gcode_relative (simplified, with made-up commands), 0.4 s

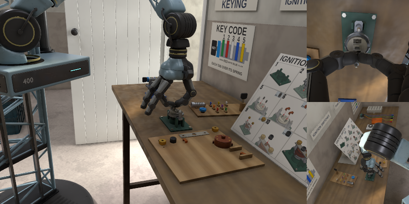R 555 236 64, 0 0 -100, -70 -72 0, 0, tips 0 -14 158, 30 106 171, 0 9 160, -30 105 170. Camera 887 -555 376, -44 83 -33, 88 48 3

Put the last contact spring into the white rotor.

G91 G1 X-0.8 Y-0.4 Z-2.1
